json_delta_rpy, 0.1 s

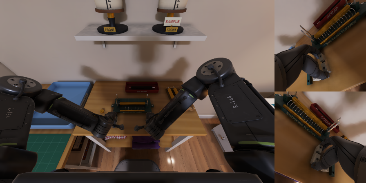R 368 -69 20, 1 0 -100, 100 -9 1, 53, tips 13 8 105, 20 75 106, 5 70 105, -8 34 55, -18 33 50. L 372 144 21, 0 0 -100, -100 -9 0, 55, tips 12 -6 105, 20 -74 106, 5 -72 105, -8 -34 55, -18 -33 50. Base. Head 0 49. Camera 132 1 587, 66 0 -75, 0 -100 0

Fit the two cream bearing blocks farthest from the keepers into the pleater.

{"right": {"grip": 0.00, "thumb": {"thumb_x": 0.7, "thumb_y": 6.1, "thumb_z": -5.8}, "index": {"index_x": 0.0, "index_y": -5.4, "index_z": -1.2}, "middle": {"middle_x": -1.0, "middle_y": -3.1, "middle_z": -1.4}}, "left": {"grip": 0.00, "thumb": {"thumb_x": 1.8, "thumb_y": -10.0, "thumb_z": -5.9}, "index": {"index_x": -0.1, "index_y": 7.2, "index_z": -1.9}, "middle": {"middle_x": -1.0, "middle_y": 6.0, "middle_z": -2.2}}}
